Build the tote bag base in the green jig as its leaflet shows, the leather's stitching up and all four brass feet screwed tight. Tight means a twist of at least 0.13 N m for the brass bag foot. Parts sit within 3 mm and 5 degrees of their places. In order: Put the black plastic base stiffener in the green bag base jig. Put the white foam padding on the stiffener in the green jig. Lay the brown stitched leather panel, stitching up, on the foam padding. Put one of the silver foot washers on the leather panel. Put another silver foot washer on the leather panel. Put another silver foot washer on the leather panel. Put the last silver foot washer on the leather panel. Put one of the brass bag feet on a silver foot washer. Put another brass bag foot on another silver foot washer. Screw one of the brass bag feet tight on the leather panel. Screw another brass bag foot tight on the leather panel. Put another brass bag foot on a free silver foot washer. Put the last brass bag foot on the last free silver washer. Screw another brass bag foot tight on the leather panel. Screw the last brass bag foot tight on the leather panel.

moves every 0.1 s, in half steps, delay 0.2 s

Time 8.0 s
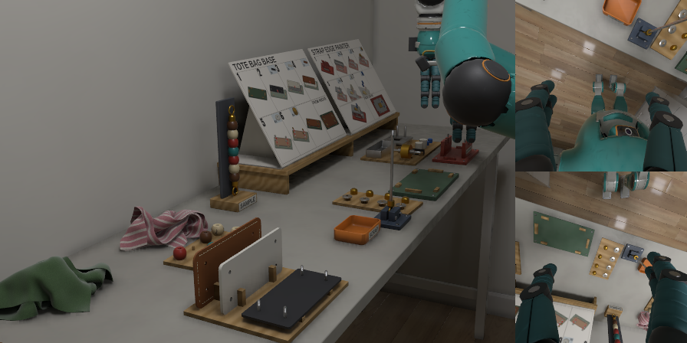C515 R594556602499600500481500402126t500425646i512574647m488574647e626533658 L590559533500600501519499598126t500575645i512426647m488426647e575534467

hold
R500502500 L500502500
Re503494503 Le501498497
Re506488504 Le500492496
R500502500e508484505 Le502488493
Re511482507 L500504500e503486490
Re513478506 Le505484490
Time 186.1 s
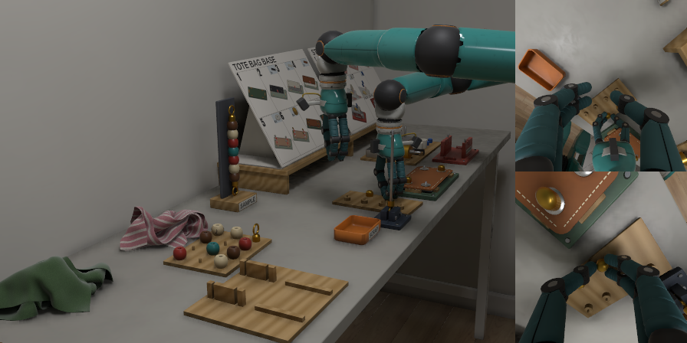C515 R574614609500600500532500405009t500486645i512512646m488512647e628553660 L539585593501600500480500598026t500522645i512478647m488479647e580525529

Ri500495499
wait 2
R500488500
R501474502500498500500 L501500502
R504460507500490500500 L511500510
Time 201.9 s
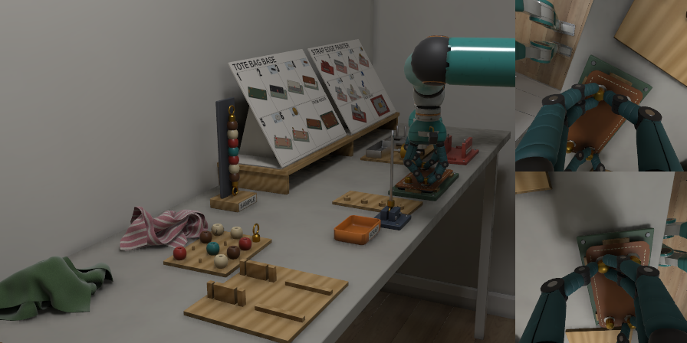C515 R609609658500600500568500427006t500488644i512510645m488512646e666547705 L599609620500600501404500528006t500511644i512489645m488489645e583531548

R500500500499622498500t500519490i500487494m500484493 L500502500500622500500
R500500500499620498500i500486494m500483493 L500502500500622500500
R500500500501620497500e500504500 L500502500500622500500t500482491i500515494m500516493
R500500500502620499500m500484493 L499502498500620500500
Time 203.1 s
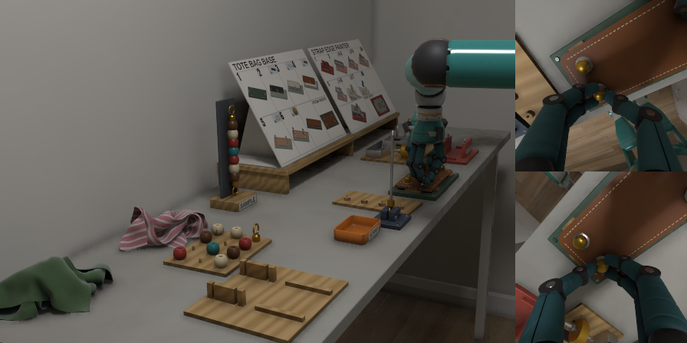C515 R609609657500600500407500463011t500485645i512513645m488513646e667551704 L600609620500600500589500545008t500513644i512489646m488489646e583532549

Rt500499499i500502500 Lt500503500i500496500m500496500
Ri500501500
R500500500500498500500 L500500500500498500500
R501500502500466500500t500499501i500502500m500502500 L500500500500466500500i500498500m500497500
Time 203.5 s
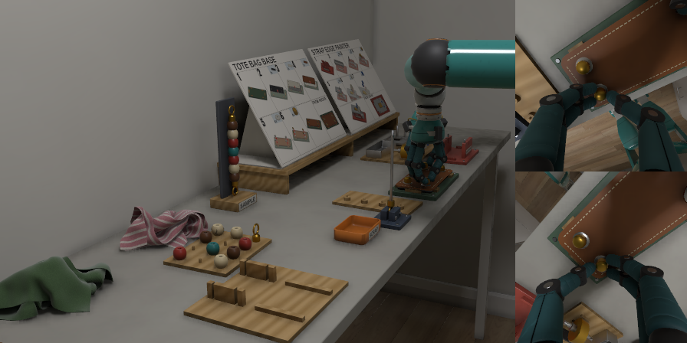C515 R609609658500600500407500462015t500483644i512515645m488515646e667551704 L600609620500600500589500545015t500517644i512485646m488485646e583532549

R501500502500424500500t500498502i500503501m500503501 L500500500500424500500t500501500i500498500
R500500500500402500500t500498501 L501500502500402500500t500502501i500498501
R498500501500400500500i500502501m500502501 L500500500500400500500t500502501i500498501m500498501
R498500501499398503500t500499500 L498500501500398500500t500502501e501494502
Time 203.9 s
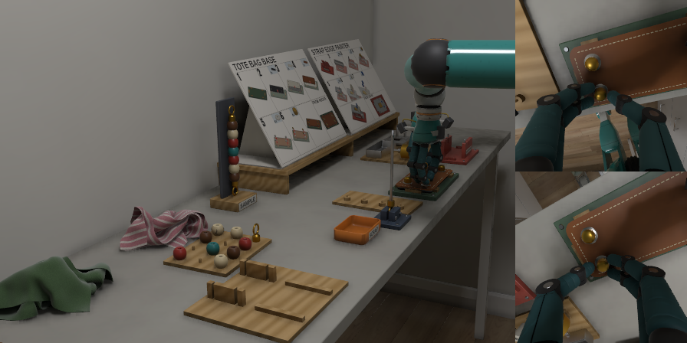C515 R609609658500600500434500425019t500481645i512518646m488517646e667550704 L600609620500600500559500580019t500518645i512483646m488482646e583532549

R500500500499396503500m500501500 L498500501500396500500
R500500500500396500500 L498500501499396498500
R498500501500398500500t500502500i500498500m500497500e496486500 L500502500499398498500t500498500i500502500m500503500
R497500499500398500500t500504500i500495500m500495500 L499500498500398500500t500495500i500505500m500506500
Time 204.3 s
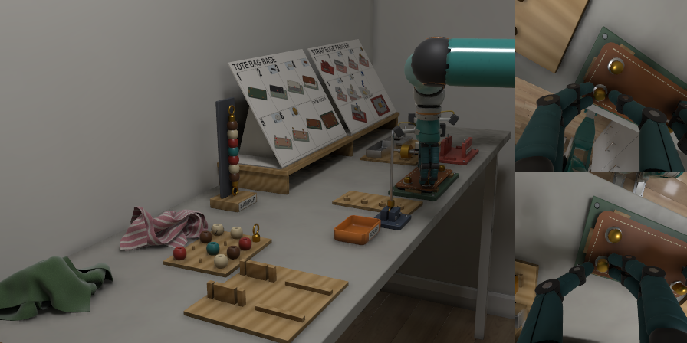C515 R609609658500600500505500400021t500481645i512518647m488518647e666549705 L600609620500600500487500599021t500520645i512482647m488481647e583532549

R499500498501398502500t500504500m500495500 L499500498498398501500t500495500
R499500498498396501500t500504500i500495500m500495500 L499500498498396501500t500495500i500505500m500506500
R500500500498396501500t500502500i500499500m500499500 L500500500500398500500t500497499i500502499m500503499e501492502
R500502500501396502500t500508497i500494497m500493497 L500502500500396500500t500490496i500507497m500508497
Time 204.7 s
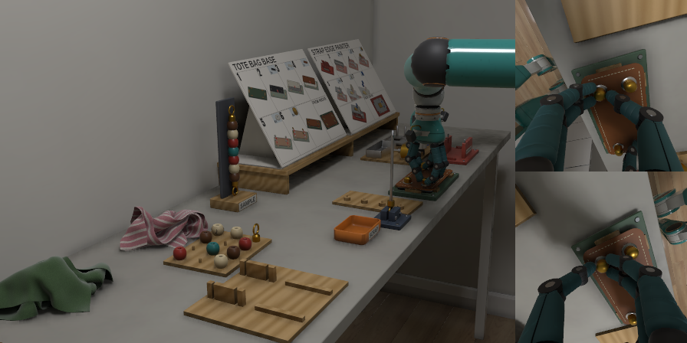C515 R609609658500600500573500432012t500485645i512514647m488514647e666547705 L599609620500600500422500562012t500515646i512486647m488486647e583532549

R499502498501404502500t500517492i500487494m500486493 L499502498500402500500t500482491i500513494m500513493
R499502498500472500500t500522488i500483492m500482491 L499502498500472500500t500482491i500513495m500514494
R500502500500560500500t500519490i500486494m500484493 L500502500500560500500i500513495m500514494
R501500502500608500500t500513495i500491497m500488496e503502501 L500500500500608500500t500482491i500515494m500515494
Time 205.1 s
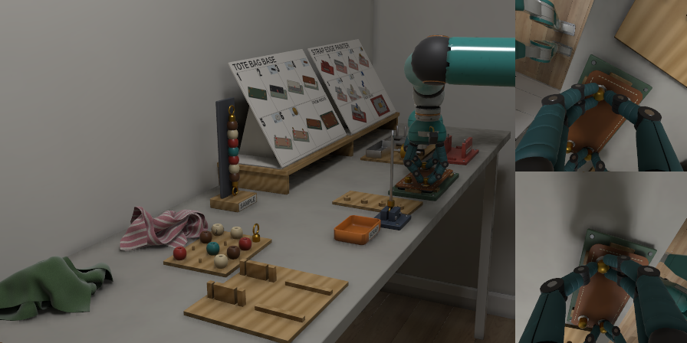C515 R609610657500600500598500480005t500488644i512510645m488511646e665546704 L599610620500600500401500512007t500512644i512488645m488489646e583531549

R501500502499618498500t500514494m500487495 L500500500500618500500
R500500500499620498500t500516492i500489496m500485494 L500502500500620500500
R500500500502622499500t500517491i500487494m500484493 L500502500500622500500
R500500500502620499500t500518491 L500500500500620500500
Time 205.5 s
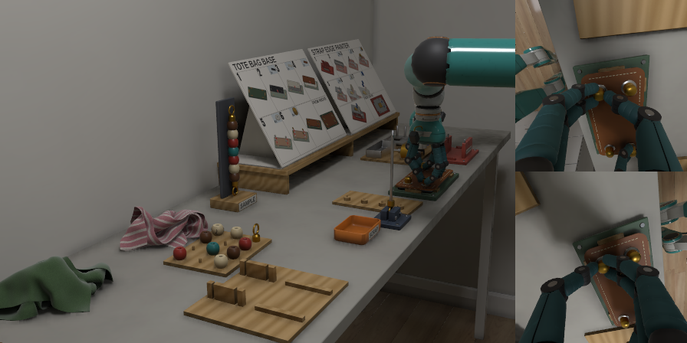C515 R609610658500600500550500413005t500488644i512510645m488511646e666547705 L600610620500600500443500582006t500512644i512489645m488489646e583532549

R500500500500620500500t500517492i500488495 L500500500500620500500t500483492i500513494m500513494
R500500500500620500500t500516492 L499502498500620500500e500496500
R500500500501620497500e500506500 L499502498502620499500
R498500501501620497500t500516493i500489496m500486494 L499502498502620499500
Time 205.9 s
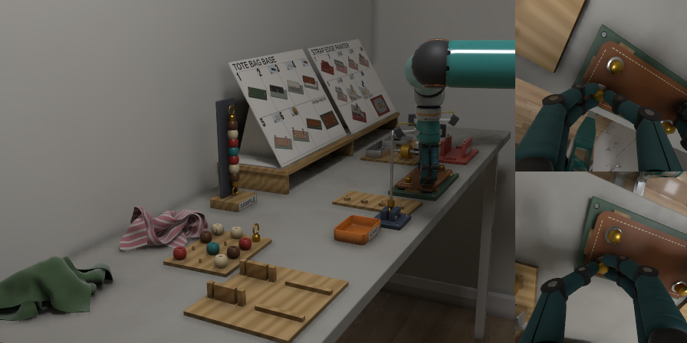C515 R609610658500600500463500407005t500488644i512510645m488511646e667550705 L600610620500600500529500596006t500512644i512489645m488489646e583532549

R498500501502618499500t500513494i500491496m500488495 L499502498500618500500t500486494i500511496m500510496
R498500501500580500500t500506498i500496499m500495499 L497500499501580502500t500494498i500504499m500504499
R498498501500534500500t500500499i500501500m500501500 L497498499500534500500t500501500i500499500m500499500
Rt500499500i500502500m500502500 Lt500501500i500498500m500498500
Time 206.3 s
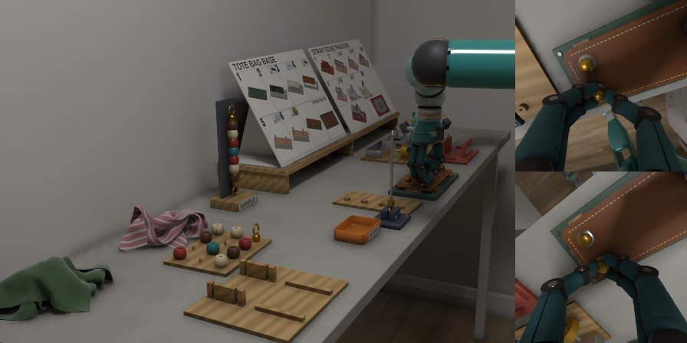C515 R610610657500600500409500459006t500487645i512510645m488511646e667552704 L600610620500600500588500548007t500513645i512489646m488489646e583532549

Rt500498499i500503499m500503499 Lt500502500i500497500m500497500
Rt500497500i500503500m500504500 Lt500503499i500496500m500496500
Ri500503500 Li500497500
R500500500500498500500t500498500i500502500 L500500500500498500500
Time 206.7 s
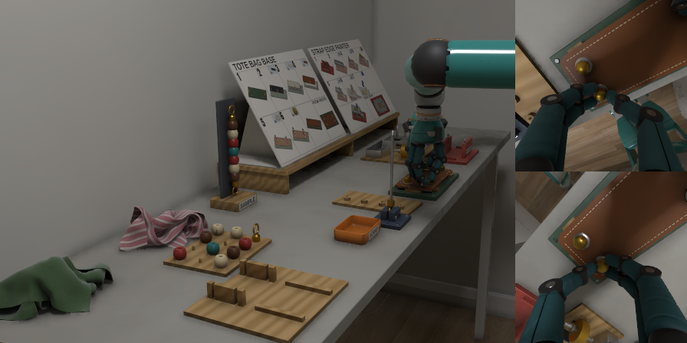C515 R609609657500600500407500463013t500484644i512514646m488515646e667552704 L600609620500600500589500545014t500516645i512485646m488486646e583532549

R500500500500468500500t500500499m500501500 L500500500500468500500t500501500i500499500m500497500
R500498500500428500500t500499500i500502500m500502500 L500500500501428502500t500501501i500498500
R500498500501404502500t500498501i500502501m500502500 L500500500500404500500t500502501
R498500501499398503500i500503501 L500500500500398500500i500498501m500498501
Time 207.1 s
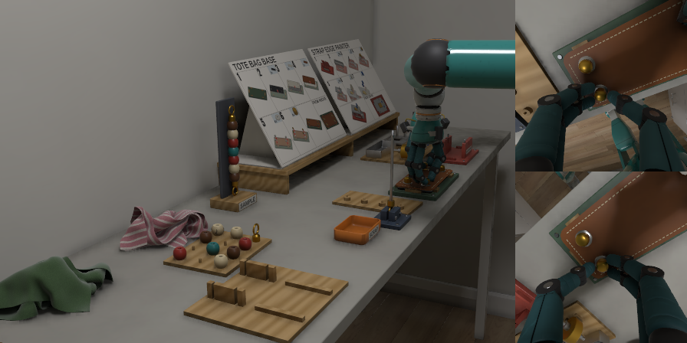C515 R609609658500600500420500440016t500483644i512516646m488517646e667551704 L600609620500600500575500566018t500518645i512483646m488483646e583532549

R498500501498398501500t500498501e499486503 L498500501500398500500e501492502
R498500501500396500500m500501500 L498500501500396500500m500499500
R498500501500398500500 L498498501500396500500
R499500498500396500500t500501500i500499500m500499500 L500500500499396498500t500499500i500502500m500502500
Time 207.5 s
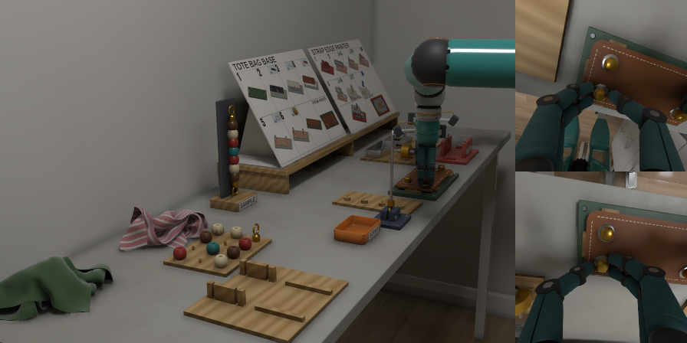C515 R609609658500600500484500401021t500481645i512518646m488518646e666549705 L600609620500600501508499600021t500519645i512481647m488481647e583531549

R500500500499396503500t500505500i500495500m500496500 L500500500499398498500t500496500i500505500m500505500
R500500500499398503500 L499500498500398500500i500505500
R500500500500396500500t500505500i500495500m500496500 L499500498498396501500t500496500i500505500m500505500
R499500498500396500500t500504500i500496500m500496500e494488499 L499500498498398501500t500496500i500504500m500504500
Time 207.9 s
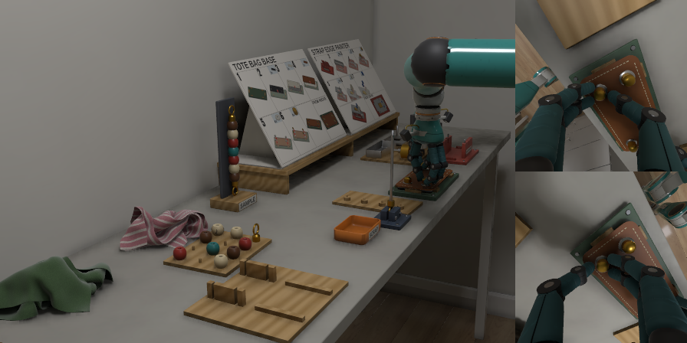C515 R609609658500600500557500418014t500484645i512515647m488516646e666547705 L600609620500600501436499577015t500516645i512485647m488485647e583532548

R499502498500398500500t500502499i500499499m500499499 L499502498500398500500t500495499i500504499m500504499
R499502498501400502500t500511495i500492497m500493497 L500502500500400500500t500486494i500511495m500511495e500494500
R499504498500462500500t500519490i500487494m500486494 L500504500500462500500t500480489i500516492m500517492
R500502500500552500500t500520490i500485494m500485494 L500502500500552500500t500483491i500513494m500515493
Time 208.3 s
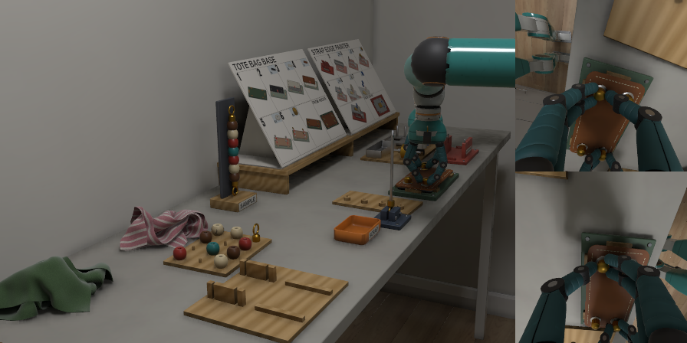C515 R609609657500600500598500481009t500487645i512512646m488514646e665546705 L599609620500600500401499512008t500513645i512489646m488488646e583531549

R500500500500606500500t500516492i500489495m500487495 L500500500500604500500m500514494
R500500500500620500500t500514493i500490496m500488495 L501500502500618500500t500483492i500513495m500515494
R500500500500620500500t500517492i500489496m500486495 L501500502500622500500
R500500500500620500500t500519491i500487495m500485494e503504501 L501500502500622500500
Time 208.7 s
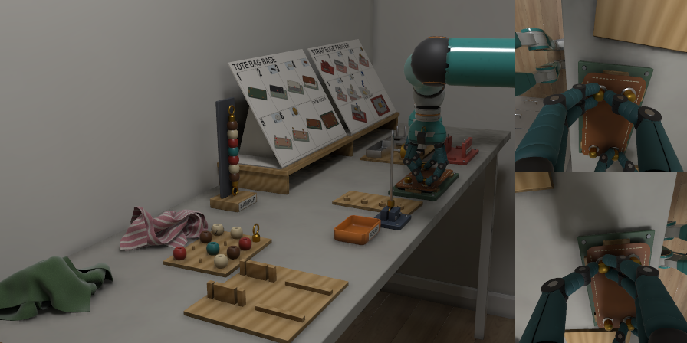C515 R609610658500600500570500428006t500488644i512510645m488513645e666547705 L599610620499600500424500565006t500512644i512490645m488488646e583532549

R500500500500620500500 L500502500500620500500
R500500500499622498500t500518491 L500502500500620500500
R499500498499620498500t500517491i500488494m500486494 L502502499500618500500t500484493i500511495m500514494e500496500
R497500499502620499500t500517492i500489495m500487495 L500502500500620500500t500485493
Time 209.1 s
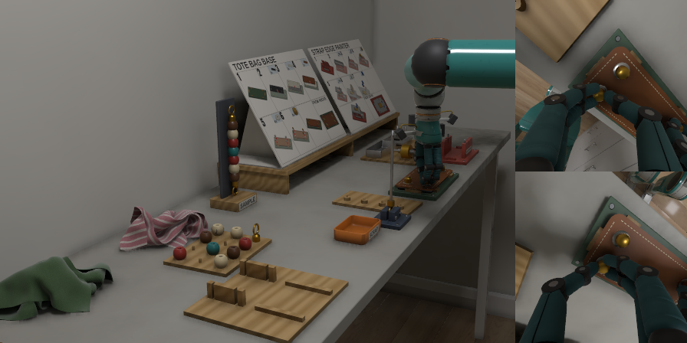C515 R609610658500600500487500401006t500488644i512510645m488513646e667549705 L600610620500600500504500600006t500512644i512490646m488488646e583532549

R497500499502620499500t500516492 L499502498500622500500i500510496
R497500499500620500500t500515493i500490496m500488495 L499502498502620499500t500486493i500509496m500512495
R498500501500586500500t500507497i500496498m500495498e503502501 L499500498502586499500t500494497i500504498m500505498
R497498502500536500500t500499500i500501500m500501500 L499498498500536500500t500501500i500499500m500499500
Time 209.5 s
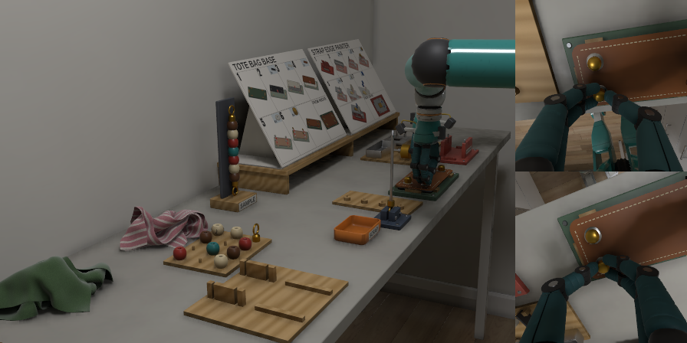C515 R610610657500600500415500448006t500488645i512510645m488512645e667552704 L600610620500600500581500559006t500513644i512490646m488488646e583532549

Rt500499500i500502500m500502500 Lt500501500i500498500m500498500
R497498502t500498500i500503500m500503500 Lt500502500i500497500m500497500
Rt500497500i500503500m500504500 Lt500503500i500496500m500496500
Ri500503500m500502500 Li500496500m500496500
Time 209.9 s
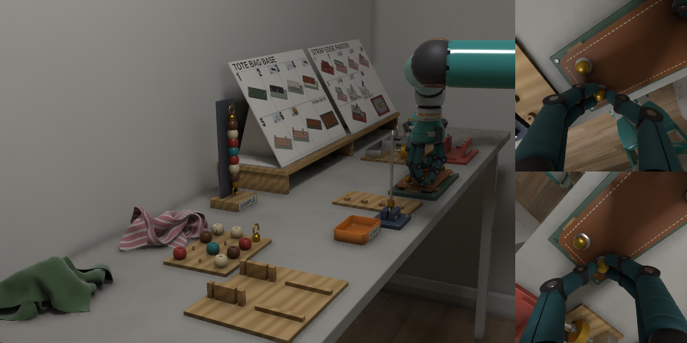C515 R609609657500600500407500462011t500485645i512513646m488514646e667551704 L600609620500600500589500545011t500516645i512488646m488486646e583532549

Rt500498499 Lt500502500
R500500500500474500500i500502500 L500500500500474500500i500497500m500498500
R501500502501428502500t500498500i500502500m500501500 L498498501500428500500t500501500i500497500m500498500
R501500502501396502500i500503501m500502501 L498498501500396500500t500502500
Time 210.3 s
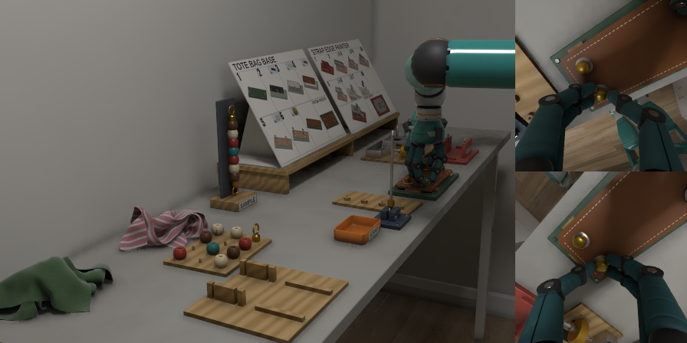C515 R609609658500600500410500456016t500482644i512516646m488517646e667551704 L600609620500600500586500552018t500518645i512484646m488483646e583532549

R500500500500388500500t500498501 L498500501500388500500i500498501
R498498501500386500500 L500500500500386500500e502494503
R498500501501386502500 L500500500500386500500
R498500501501386502500 L498500501500386500500
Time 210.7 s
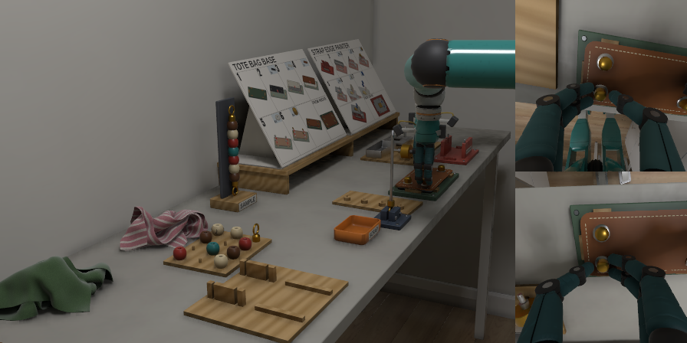C515 R609609658500600500470500405020t500481645i512518647m488518647e666549705 L600609620500600500522500598022t500520645i512481647m488481646e583532549

R500502500500386500500 L500502500499386498500
R497500499500386500500t500505500i500495500m500495500 L500500500499386498500t500496501i500505500m500504501
R499500498500386500500 L499500498500386500500e499492503
R499498498498384501500t500505500i500495500m500495500e497486502 L499500498498384501500t500496500i500505500m500505500
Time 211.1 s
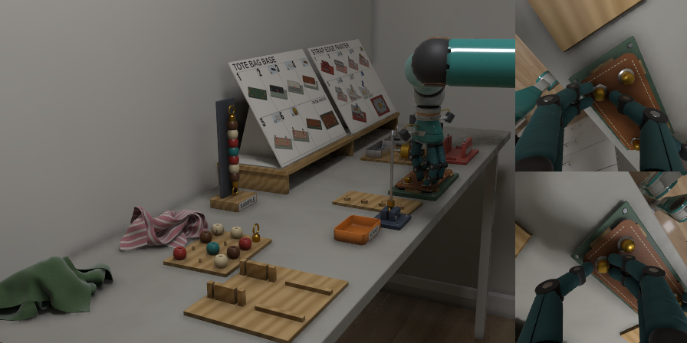C515 R609609658500600501552501415019t500481645i512518647m488518647e666548704 L600609620500600500441500581020t500519645i512482647m488482646e583532549

R500500500498384501500t500501500i500499500m500499500 L499500498499384498500t500497500i500502500
R499500498501386502500t500508497i500494498m500494498 L500500500500386500500t500492497i500506498m500506498
R501504497500386500500t500516492i500487494m500487494 L499502498500386500500t500497500i500503500m500503500
R502502499500438500500t500522489i500483492m500482492 L499502498500438500500t500493497i500506498m500506498
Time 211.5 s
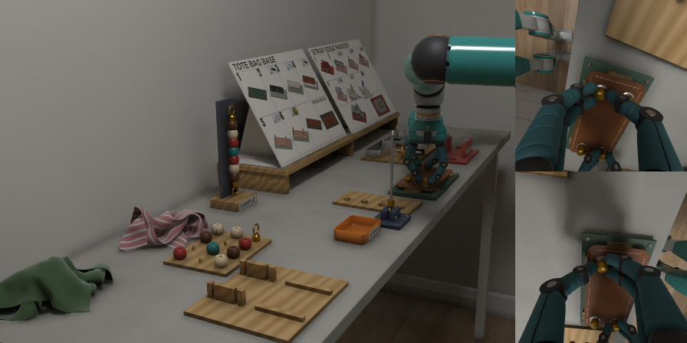C515 R609609658500600500599500484010t500486645i512513646m488514647e665546705 L599609620500600500400500507011t500514645i512487646m488487646e583531549

R500502500500528500500t500519490i500487494m500484493 L500502500500528500500t500486493i500511495m500512495
R500500500500590500500t500520490i500487495m500484493 L500502500500590500500t500482491i500514494m500516493
R501500502500612500500t500519490i500488495 L499500503500612500500t500484492i500512494m500514494
R501500502500616500500e502502499 L499500503500616500500i500512495
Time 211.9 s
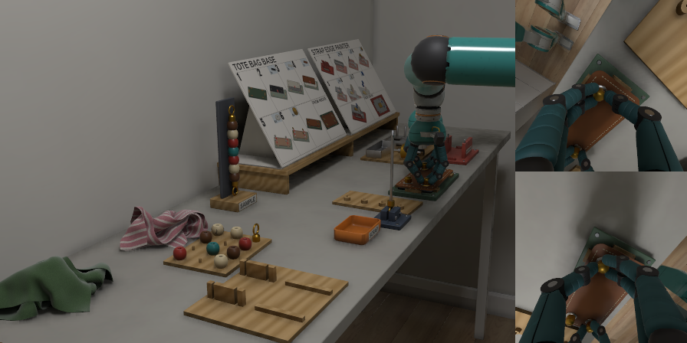C515 R609610657500600500598500480005t500488644i512510645m488512646e665546705 L599610620500600500401500512006t500512644i512489646m488488646e583531548

R500500500499614498500 L501500502500614500500t500485493
R500500500499614498500 L500500500500616500500
R501502502502614499500t500518491 L503502501500616500500
R500500500502616499500 L502500499500614500500e501496502
